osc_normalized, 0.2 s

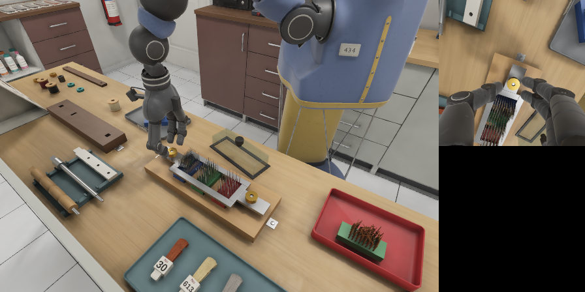R 549 -642 87, 0 0 -100, -95 31 1, 36, tips 0 -29 177, 15 29 178, -15 29 178. Base. Camera 1036 -486 512, -75 -3 -66, -3 100 -1

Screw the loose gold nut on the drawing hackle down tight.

[-0.005, 0.007, -0.002, 0.001, -0.001, 0.555, 0.54, 0.000, 0.000, 0.000, 0.000, 0.000, 0.000, 0.000, -0.006, 0.000, 0.000, 0.000, 0.000]
